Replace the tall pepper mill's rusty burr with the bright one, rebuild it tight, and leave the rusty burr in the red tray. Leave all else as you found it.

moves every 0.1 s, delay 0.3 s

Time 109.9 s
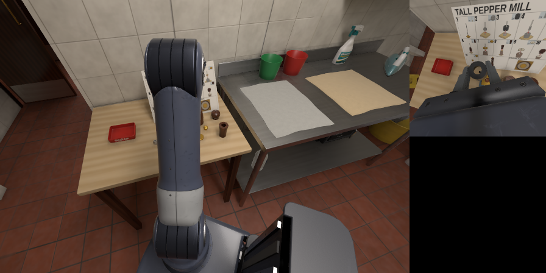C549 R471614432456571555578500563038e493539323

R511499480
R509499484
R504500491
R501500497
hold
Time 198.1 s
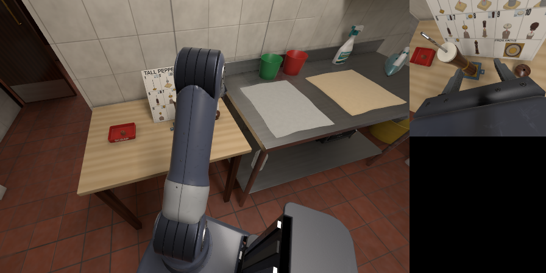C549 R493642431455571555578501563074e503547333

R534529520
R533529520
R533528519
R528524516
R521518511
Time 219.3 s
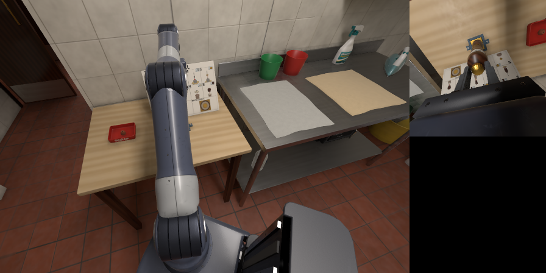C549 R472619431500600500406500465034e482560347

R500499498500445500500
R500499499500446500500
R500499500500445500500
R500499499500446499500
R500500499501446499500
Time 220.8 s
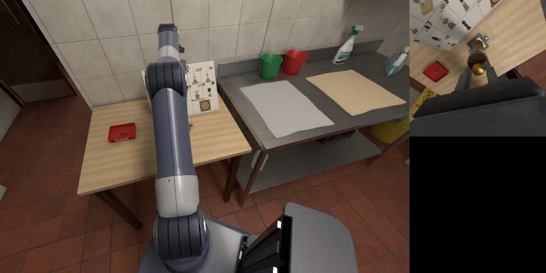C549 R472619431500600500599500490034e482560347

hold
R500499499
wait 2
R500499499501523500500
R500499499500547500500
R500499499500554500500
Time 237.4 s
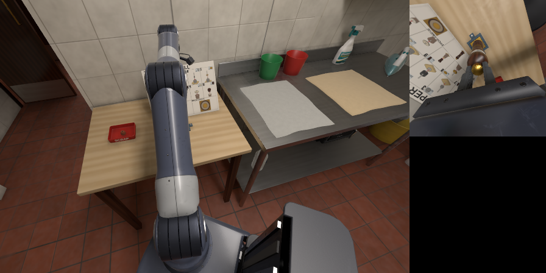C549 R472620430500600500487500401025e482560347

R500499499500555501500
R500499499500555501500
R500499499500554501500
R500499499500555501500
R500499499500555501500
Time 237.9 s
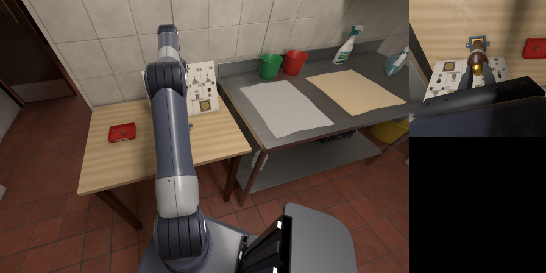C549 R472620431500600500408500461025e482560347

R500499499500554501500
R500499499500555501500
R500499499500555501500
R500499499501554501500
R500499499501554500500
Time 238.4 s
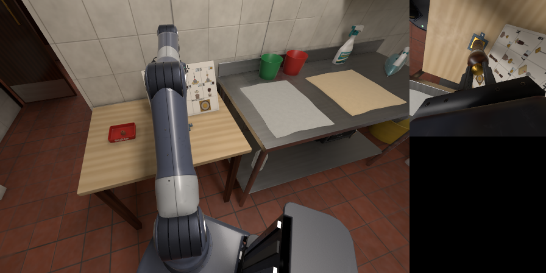C549 R472620430501600500420501559025e482560347

R500499499500555500500
R500499499500555500500
R500499499501554500500
R500499499501554501500
R500499499500554501500
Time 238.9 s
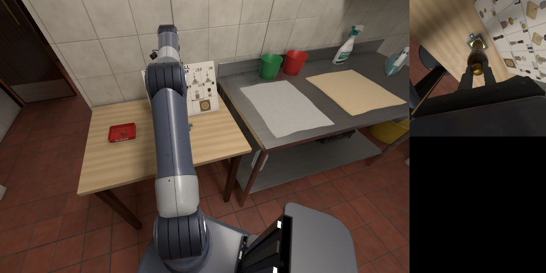C549 R472620430500600499511501599025e482561347

R500499499500551500500
R500499499500531500500
R500499499500511500500
hold
hold
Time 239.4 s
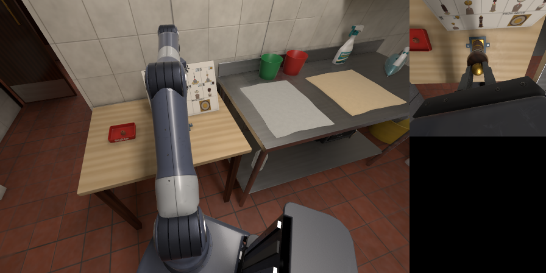C549 R472620430500600500590500543025e482560347

R500499499500500500510
R500499499500500500509
hold
hold
R500499499500496500500
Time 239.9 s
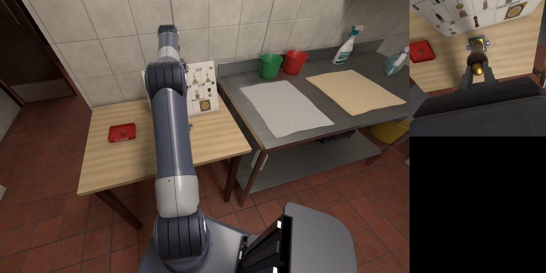C549 R472620430500600500594500534029e482560347

R500499499500476500500
R500499498500456500500
R500499498500448500500
R500499499500446500500
R500499499500445500500
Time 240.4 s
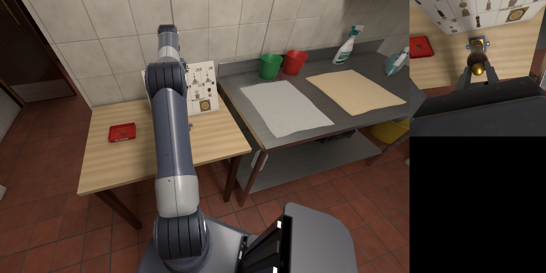C549 R472620431500600500588500548034e482560347

R500500499501446500500
R501499499501446500500
R501499499500445499500
R500499499500446499500
R499499499500446500500
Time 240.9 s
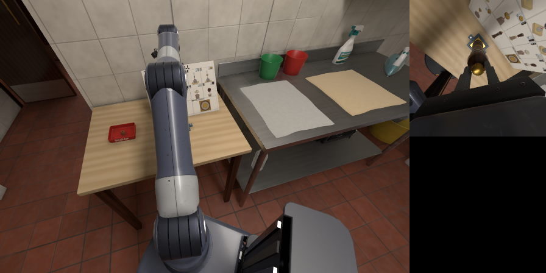C549 R472620430500600500505500600034e482560347

R500499499500445500500
R500499499500445500500
R500499499500446500500
R500499499500445500500
R501500499500446499500
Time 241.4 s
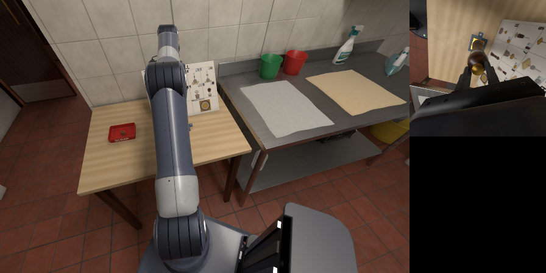C549 R472620430500600500411500545034e482560347

R500500499501446499500
R500499499500445500500
R500498499500445500500
R500499499500446500500
R500499498500446500500
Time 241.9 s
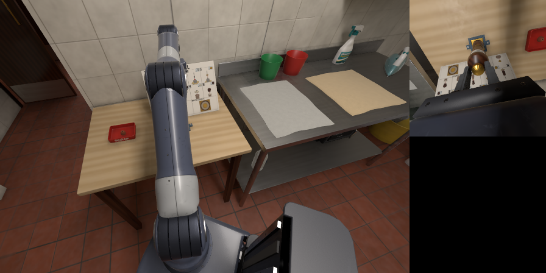C549 R472620430500600500411500455034e482560346

R500500499501446500500
R500500499501446499500
R500499499500446499500
R500499499500445500500
R500499499500445500500
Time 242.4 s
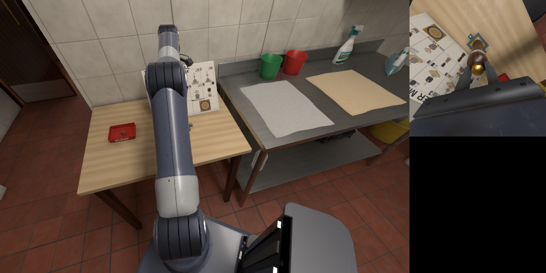C549 R472620430499600500494500400034e482560346

R500499499500446500500
R500499499501446500500
R501499499501449500500
R500499499500469500500
R500499499500489500500
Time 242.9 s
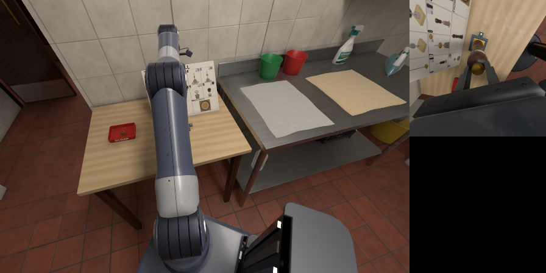C549 R472620431500600500583500444034e482560347

hold
R500499498500500500466
hold
hold
hold
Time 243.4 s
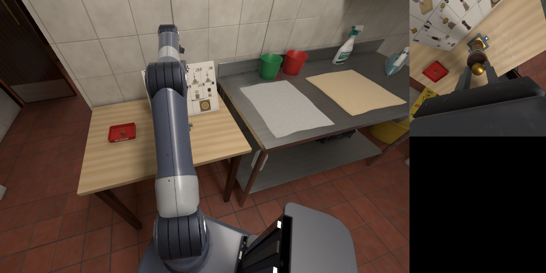C549 R472620430499600500600500490034e482560347

hold
hold
R500500499500524500500
R500500499500547500500
R500500499500554500500
R500500499500553500500
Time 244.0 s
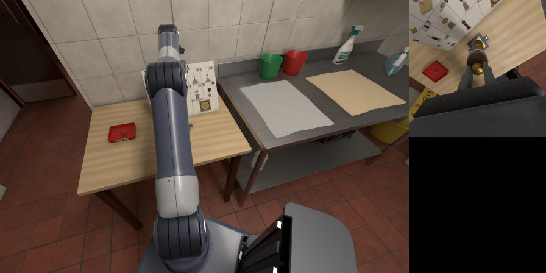C549 R472620430499600500599500490025e482560347

R500500499500554500500
R501500499500554500500
R501500499500554500500
R501500499500555500500
R500500499500555501500
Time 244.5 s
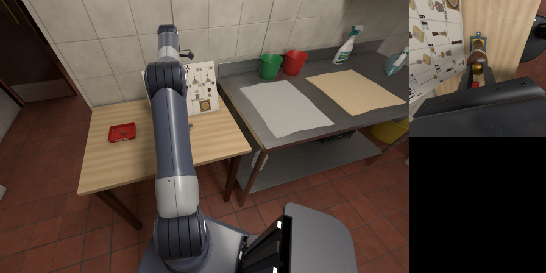C549 R472620430500600500538500408025e482560346

R500500499500555501500
R500500499500555500500
R500500499500554500500
R501500498500554501500
R500500498500554501500
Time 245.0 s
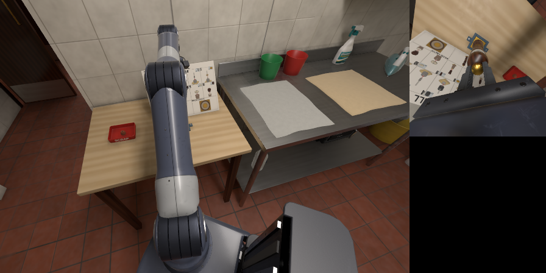C549 R472620431500600500448500414025e482560346

R500500499500554501500
R500500499500554501500
R500500499500555501500
R500500499500555501500
R500500499500555501500
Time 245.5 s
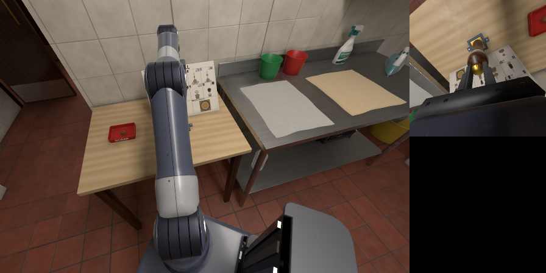C549 R472620430501600500400501501025e482560346

R500500499500554501500
R499500499501554501500
R499500499501554501500
R500500499501554501500
R500500499500555501500
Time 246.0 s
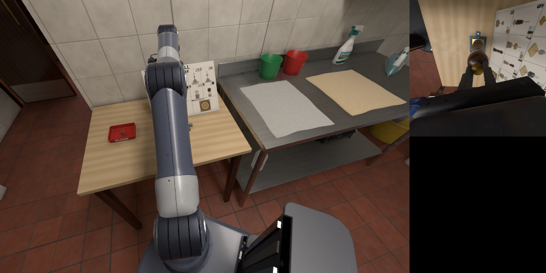C549 R472620430501600499451501587025e482561347

R499500499500555500500
R499500499500555500500
R500500499500555500500
R500499499500552500500
R500499499500533500500
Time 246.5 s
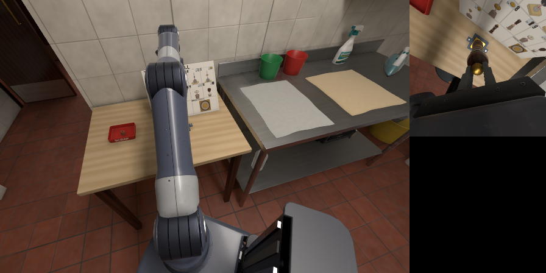C549 R472620430500600500550500587025e482560347

hold
hold
R500499498500501500500
hold
R500499498500501500520
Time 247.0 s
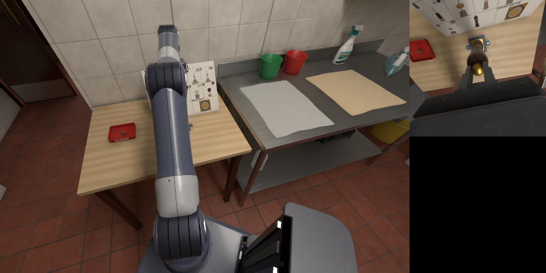C549 R472620431500600499594500535025e482561347

hold
R500499499
hold
hold
hold
R500498499501500500540
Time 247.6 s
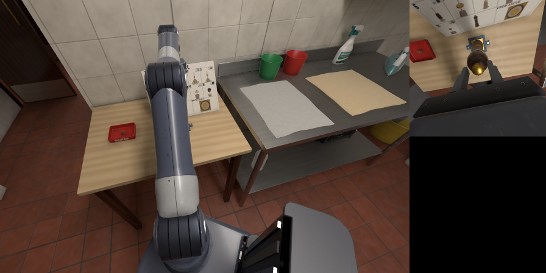C549 R472620430500600499594500534045e482560347

R500489499501500500540
R501479498500500500540
R504471498500501500540
R510468498500502500540
R522475497500503500532
R535484497500504500500
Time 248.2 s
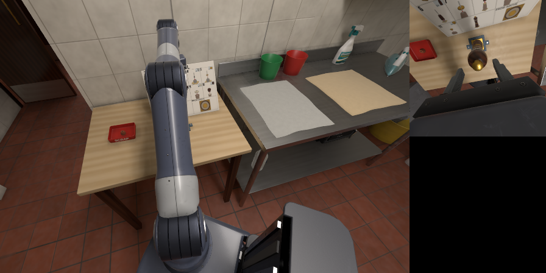C549 R472614430500600500594500534074e482560347

R544489496500505500500
R549491496500506500500
R550491495500507500500
R548491495500507500500
R538493496500505500500
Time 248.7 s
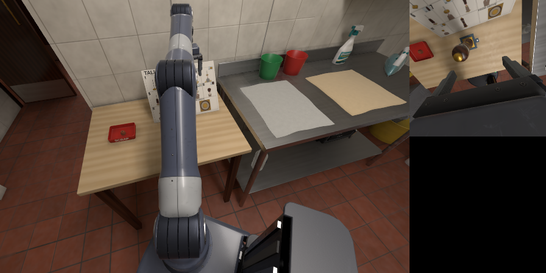C549 R489604429500600500596500527110e488558346

R527495497500503500500
R513497498
R504499499500501499500
hold
hold
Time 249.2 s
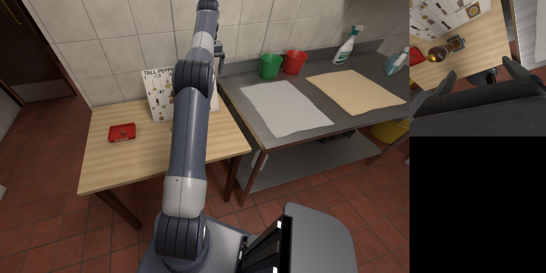C549 R510600427499600500598501518110e499558345

hold
hold
hold
R499499499
hold
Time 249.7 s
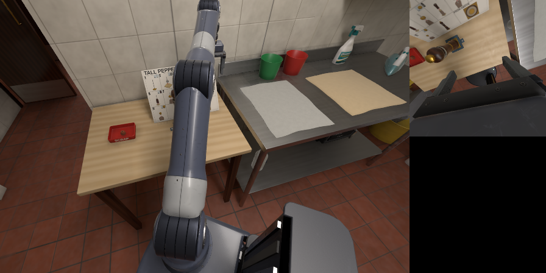C549 R510600427500600500599500517110e499559345

hold
hold
hold
hold
hold
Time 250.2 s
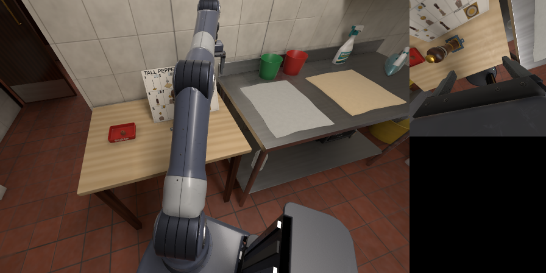C549 R510600427500600500599500517110e499559345

done
